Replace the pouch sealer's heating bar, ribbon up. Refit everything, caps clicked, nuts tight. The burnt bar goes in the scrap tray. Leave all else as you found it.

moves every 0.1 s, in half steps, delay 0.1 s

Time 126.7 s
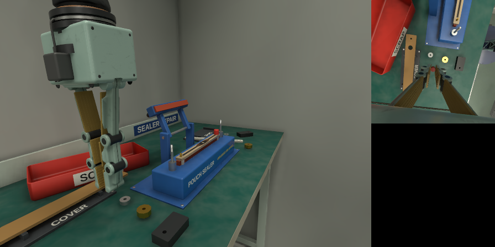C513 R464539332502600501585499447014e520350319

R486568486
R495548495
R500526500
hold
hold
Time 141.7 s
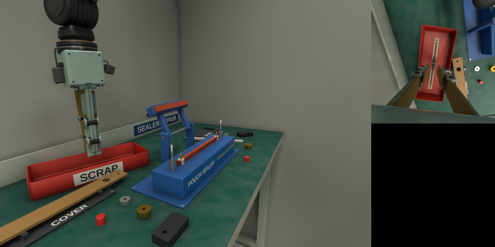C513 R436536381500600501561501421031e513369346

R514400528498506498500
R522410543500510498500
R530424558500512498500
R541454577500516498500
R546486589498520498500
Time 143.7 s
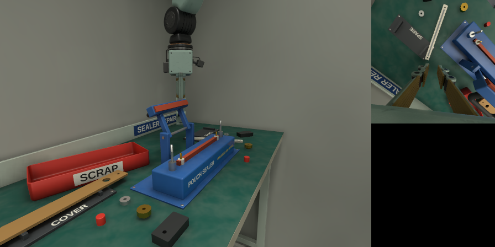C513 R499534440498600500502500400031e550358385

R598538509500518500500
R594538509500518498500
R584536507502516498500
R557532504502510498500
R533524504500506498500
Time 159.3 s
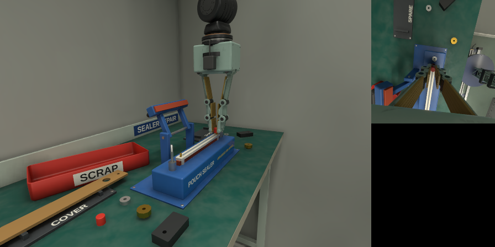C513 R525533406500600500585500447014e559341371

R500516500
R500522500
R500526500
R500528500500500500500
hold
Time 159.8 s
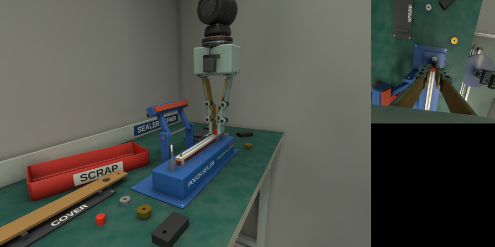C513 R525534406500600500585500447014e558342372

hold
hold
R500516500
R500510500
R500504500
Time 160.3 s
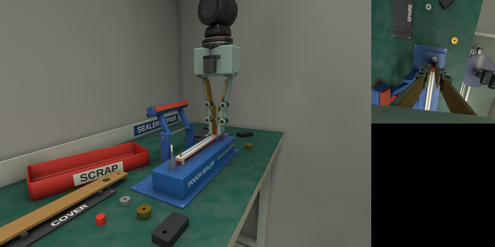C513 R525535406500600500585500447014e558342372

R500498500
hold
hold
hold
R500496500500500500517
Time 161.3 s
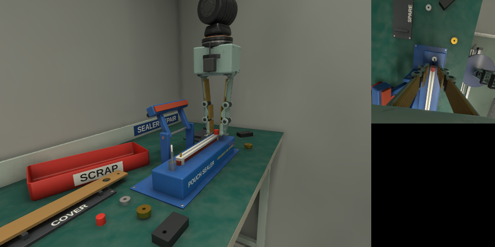C513 R525534406500600500585500447031e558342371

R500490500
R500472500
R492448489
R482428472
R467428448
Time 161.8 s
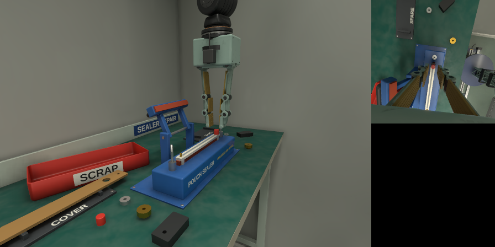C513 R524526405500600500584500446031e561338368

R455448423
R445476411
R440494403
R438504403
R436508404
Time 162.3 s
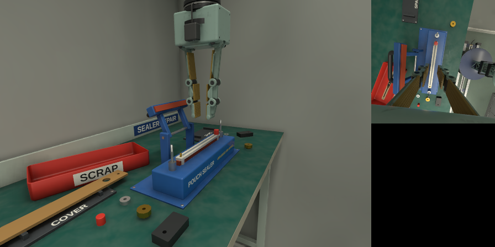C513 R511517383501600502584500446031e559329349

R433508406
R429508409
R426508413
R424508414
R422510416
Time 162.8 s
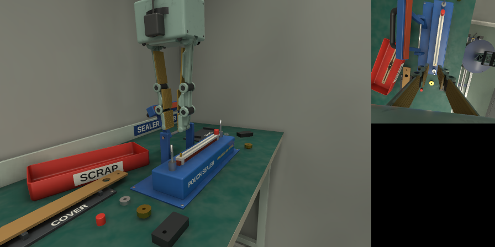C513 R493518360501600502584500446031e547331334

R418510418
R417516423
R417526427
R422544432
R431564439
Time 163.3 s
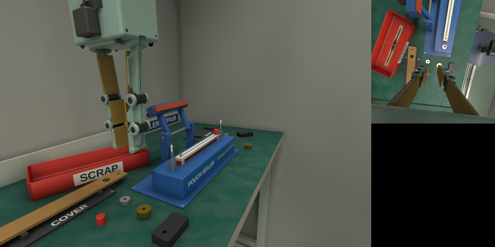C513 R471522339502600502584499446031e533338321

R447584453
R463594469
R480584485
R491564493
R500536498
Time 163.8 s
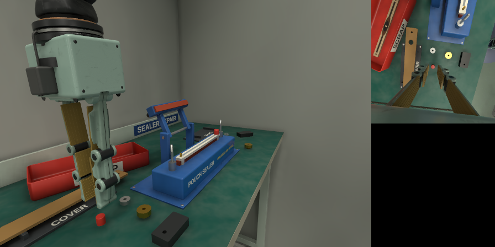C513 R461543330502600501585499447031e516354317

R502516500
hold
hold
hold
hold
R498514498
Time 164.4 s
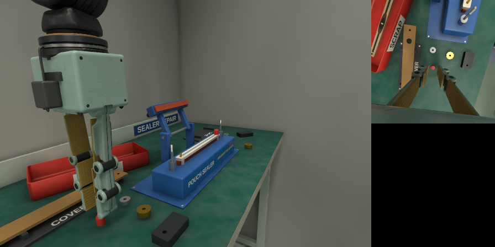C513 R461546330500600500584500447031e513357318

R498528498
R500532500
R502524500
R500514500
hold
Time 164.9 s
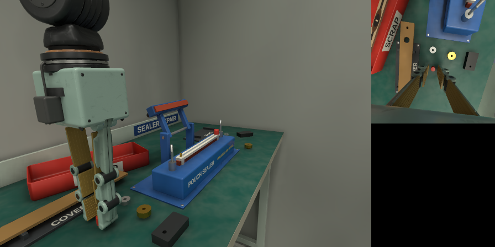C513 R461551330501600500585500447031e510361319

hold
R500498500500500502469
hold
R500500500500500500500
hold
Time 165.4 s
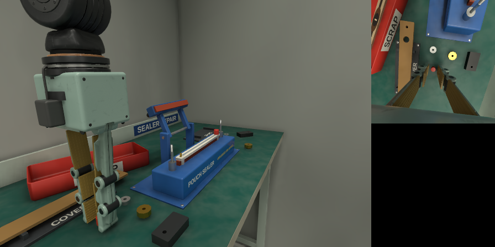C513 R460552330500600500585501447029e510361319

hold
hold
R502498500
R502480502
R505458503
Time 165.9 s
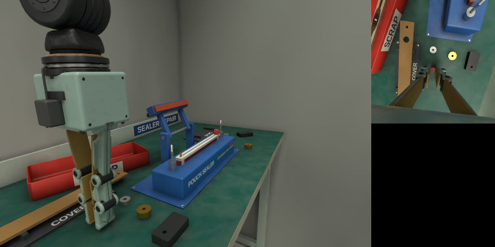C513 R460552330500600500585500447014e510361319

R516432514
R528418526
R544416538
R555426547
R562436554
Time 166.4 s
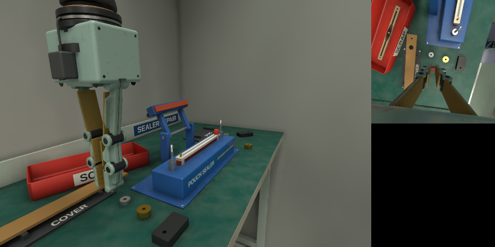C513 R466535335499600500585501447014e523347320

R566442558
R569450561
R571458563
R576474566
R573498565
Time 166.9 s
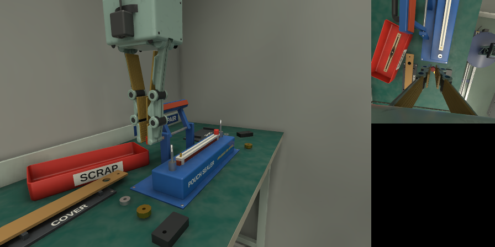C513 R484520350498600500585501447014e541333328

R557534551
R537560533
R517562518
R507544507
R502520500
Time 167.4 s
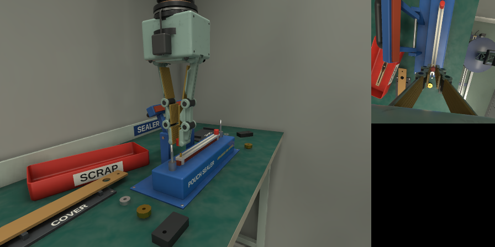C513 R497528361500600499584500446014e542337339

hold
hold
hold
hold
R500508500
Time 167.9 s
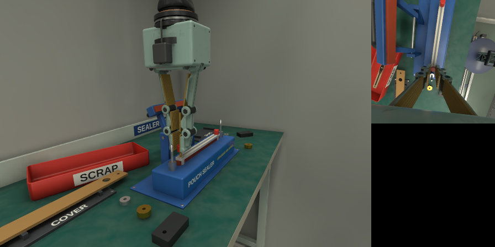C513 R497530361500600500585500447014e540338339

R500514500
R500518500
R500516500
R500518500
R500518500
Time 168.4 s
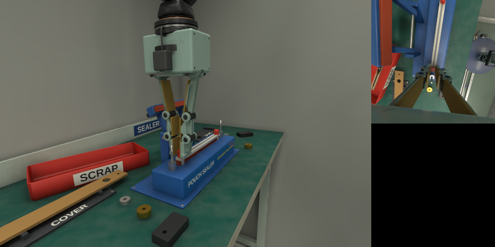C513 R497534362500600500585500447014e538340341

R500522500
R500526500
R500528500
hold
hold
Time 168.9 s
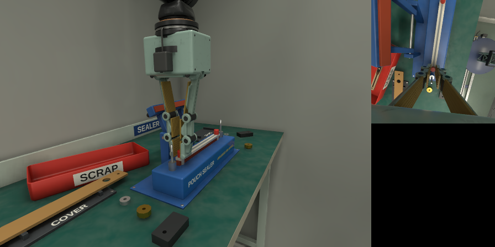C513 R497534361500600500585500447015e537341341

hold
R500516500
R500510500
R500504500
R500498500
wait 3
R500498500500500500516
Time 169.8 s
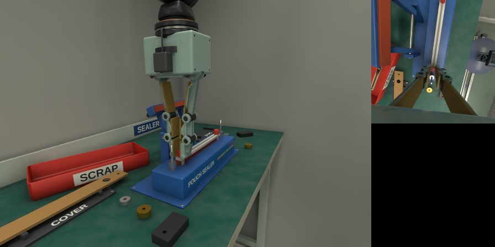C513 R497534361500600500585500447014e537341341

hold
hold
hold
hold
R500500500
R500490500
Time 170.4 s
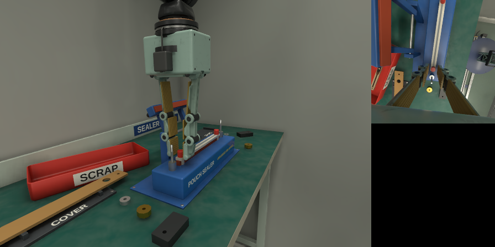C513 R497534362500600500585500447031e537341341

R500474500
R494450497
R481428493
R457428484
R430450473
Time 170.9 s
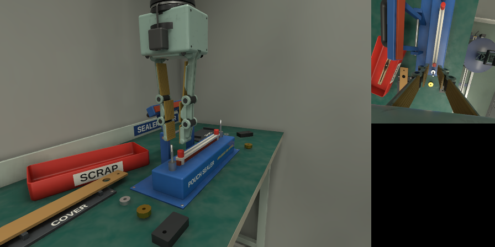C513 R494522360499600501585501447031e543334337

R410484464500500498523
R404510461
R404526461
R404536463498500502500
R406540462
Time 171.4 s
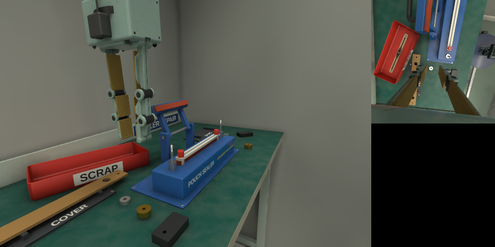C513 R471521351502600501585499447048e535338328

R406542462
R408546464
R413552466
R419560469
R431566471
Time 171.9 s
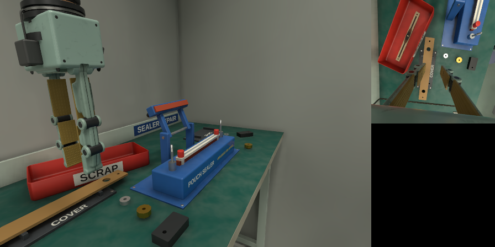C513 R447533342502600500584498446054e517353323

R451560480
R474548489
R492528497
R498514500
hold
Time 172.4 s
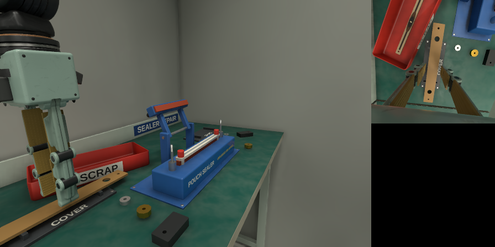C513 R438544338501600500585499447054e507366321

hold
hold
hold
R500512498
R502522498
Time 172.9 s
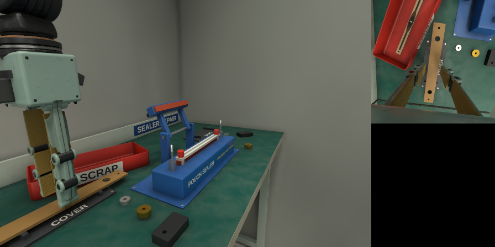C513 R438545338500600500585500447054e507366322

R500528498
R500522500
R500514500
hold
hold
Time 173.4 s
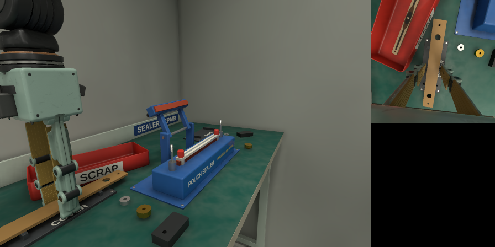C513 R438550338500600500585500447054e504369322

R500498500500500500460
R500500500500500500460
R500500500500500500460
R500500500500500500460
R500500500500500500460
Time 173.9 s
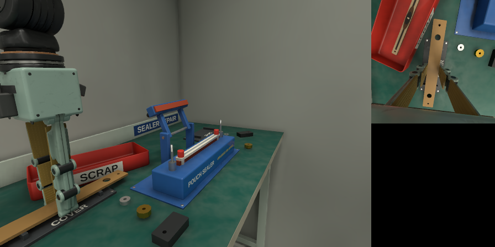C513 R438550338500600500585500447039e504369322

hold
hold
hold
R500480500
R502456500
R514424500
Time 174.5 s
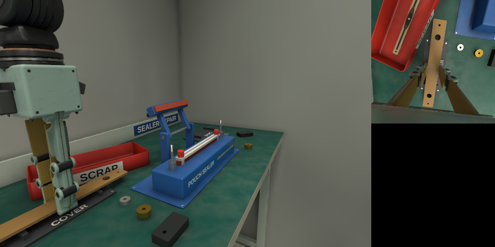C513 R438547338500600500585500447038e505368322

R526410498
R548408497
R566420497
R584440497
R594456497
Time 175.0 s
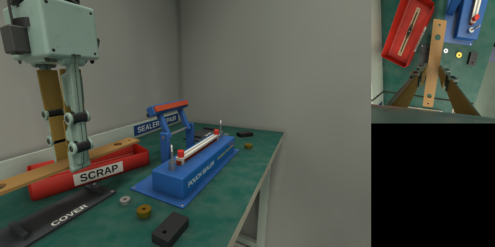C513 R450526337498600501584502447038e520350319

R603474498
R607484500
R606488510
R604490522
R598490539
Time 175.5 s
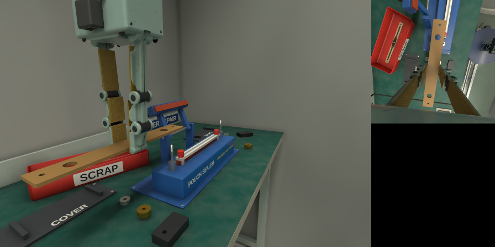C513 R477519338498600501585502447038e536335320

R592490552
R580488570
R570490581
R557490591
R548492596
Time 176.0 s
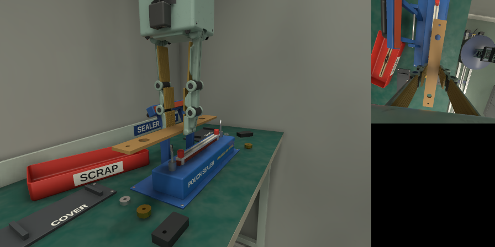C513 R498516355499600499585501447038e549328330

R544498599
R542506599
R537522590
R531538577
R519542548
